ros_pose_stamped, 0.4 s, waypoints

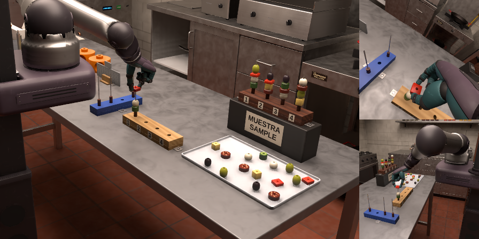R 387 140 141, -4 20 -98, 97 22 0, 11, tips 15 29 124, 15 65 125, 6 44 67, -10 42 60, -21 41 54. Base. Camera -319 -1090 657, 54 74 -41, 82 -57 5
pose: {position: {x: 0.3873, y: 0.1399, z: 0.1414}, orientation: {x: -0.619, y: -0.778, z: -0.066, w: 0.081}}
gripper: {position: 0.0106}
thumb: {thumb_x: 0.0150, thumb_y: 0.0290, thumb_z: 0.1245}
index: {index_x: 0.0155, index_y: 0.0649, index_z: 0.1255}
middle: {middle_x: 0.0065, middle_y: 0.0443, middle_z: 0.0672}
ring: {ring_x: -0.0097, ring_y: 0.0417, ring_z: 0.0599}
little: {little_x: -0.0212, little_y: 0.0406, little_z: 0.0543}
base: {forward: 0.0000, left: 0.0000, turn_left: 0.000}

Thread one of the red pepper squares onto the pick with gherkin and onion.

pose: {position: {x: 0.3869, y: 0.1396, z: 0.1069}, orientation: {x: -0.619, y: -0.778, z: -0.066, w: 0.081}}
gripper: {position: 0.0000}
thumb: {thumb_x: 0.0155, thumb_y: 0.0335, thumb_z: 0.1239}
index: {index_x: 0.0160, index_y: 0.0605, index_z: 0.1245}
middle: {middle_x: 0.0065, middle_y: 0.0444, middle_z: 0.0674}
ring: {ring_x: -0.0098, ring_y: 0.0419, ring_z: 0.0592}
little: {little_x: -0.0208, little_y: 0.0408, little_z: 0.0538}
base: {forward: -0.0001, left: 0.0001, turn_left: 0.000}
